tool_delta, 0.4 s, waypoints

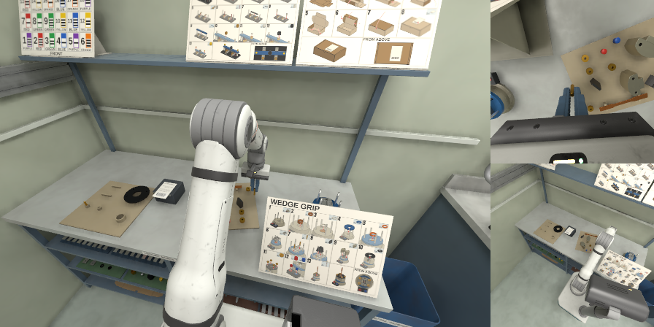R 42 575 613, 0 100 0, -98 0 22, 7. Base. Head -77 36. Camera 780, 0 58 81, 100 0 0

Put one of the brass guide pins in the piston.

R471349500501500500494
